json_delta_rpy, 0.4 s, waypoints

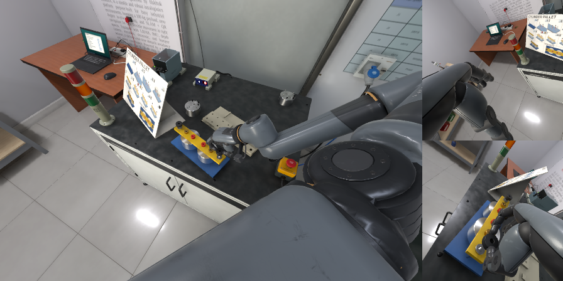R 390 -223 145, 2 2 -100, 91 41 3, 12, tips 17 26 108, 26 65 110, 6 44 63, -13 42 56. L 429 392 552, 0 0 -100, -100 0 0, 96, tips 17 13 122, 29 -106 123, 6 -107 125, -18 -107 121. Base. Head -28 54. Camera 115 -35 675, 51 -28 -81, -48 -88 0

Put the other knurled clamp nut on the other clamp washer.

{"right": {"position": {"x": 0.9, "y": 0.0, "z": -1.8}, "grip": 0.00, "thumb": {"thumb_x": 0.5, "thumb_y": 5.0, "thumb_z": -1.5}, "index": {"index_x": -1.0, "index_y": -7.0, "index_z": -3.1}, "middle": {"middle_x": 0.0, "middle_y": 0.0, "middle_z": -0.1}, "ring": {"ring_x": 0.2, "ring_y": -0.4, "ring_z": 0.7}}, "left": {"position": {"x": -0.2, "y": 0.4, "z": -0.1}, "rotation": {"roll": 0.0, "pitch": -0.1, "yaw": 0.0}}}
